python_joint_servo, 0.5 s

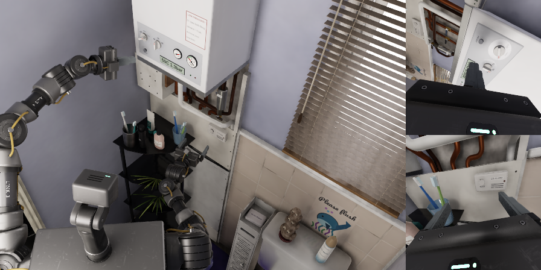R joints 33 8 -30 68 53 -24 5, 756 -349 1099, 85 -52 -6, -51 -85 7, 110. L joints 131 5 -126 56 5 24 -120, 723 -86 1627, 51 -83 -23, 28 -9 96, 0. Torso joints 915. Camera -424 -175 2448, 67 -12 -73, -11 -99 6
right.servo_j([0.572, 0.134, -0.531, 1.194, 0.924, -0.417, 0.096])
right.gripper.move(0.110)
left.servo_j([2.287, 0.089, -2.193, 0.985, 0.093, 0.425, -2.096])
left.gripper.move(0.000)
torso.move(0.915)

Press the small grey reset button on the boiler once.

right.servo_j([0.571, 0.134, -0.531, 1.195, 0.925, -0.417, 0.095])
left.servo_j([2.210, 0.048, -2.184, 0.958, 0.085, 0.183, -2.110])
